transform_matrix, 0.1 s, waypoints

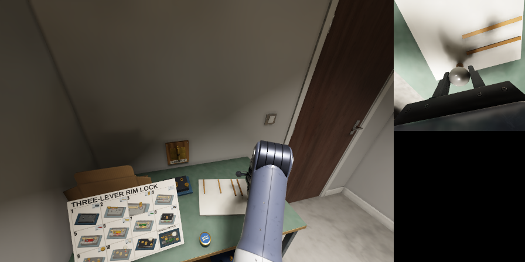R 473 -345 59, -1 0 -100, 96 -29 -1, 44. Base. Camera 28 124 776, 84 -27 -47, -31 -95 0
matrix: 0.290 0.957 -0.008 0.473 0.957 -0.290 0.001 -0.345 -0.001 -0.008 -1.000 0.059; gripper: 0.044
base: 0.000 0.000 0.000

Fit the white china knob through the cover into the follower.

matrix: 0.305 0.952 -0.005 0.475 0.952 -0.305 -0.001 -0.343 -0.002 -0.004 -1.000 0.089; gripper: 0.033
